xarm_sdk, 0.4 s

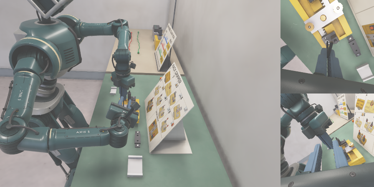R 400 -261 234, 6 100 -3, 93 -6 -37, 24. L 383 -130 170, 2 2 -100, 72 -70 0, 4. Base. Camera 435 -957 705, 3 85 -53, 100 -1 5
right.set_servo_cartesian([399.8, -260.6, 233.7, -94.5, -68.1, 0.9])
right.set_gripper_position(189)
left.set_servo_cartesian([383.0, -130.4, 170.3, -179.9, -1.4, 45.7])
left.set_gripper_position(33)
base.move(0.0, 0.0, 0.0)

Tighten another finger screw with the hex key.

right.set_servo_cartesian([400.2, -260.5, 233.6, -94.5, -68.1, 0.9])
left.set_servo_cartesian([383.1, -130.3, 169.3, -179.4, -1.1, 17.2])
left.set_gripper_position(1)
